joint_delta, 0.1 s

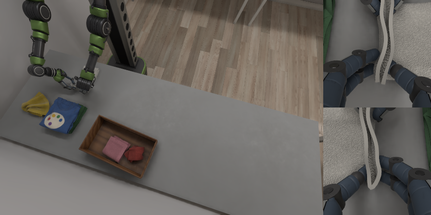R joints -6 29 38 27 -96 -13, 571 -46 821, 19 53 -83, 97 0 22, 3, tips 0 -13 148, 12 7 148, -12 7 148. L joints -6 30 37 27 -96 -13, 572 47 823, 19 -53 -83, -97 0 -22, 2, tips 0 13 147, 12 -5 147, -12 -8 148. Torso joints 757. Base. Camera 894 734 1835, -33 -9 -94, -28 96 1

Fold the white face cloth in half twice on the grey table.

R500499502500499501497t500512495i500491496m500492497 L499496509501496503498t500490496i500506498m500507497 B500500500
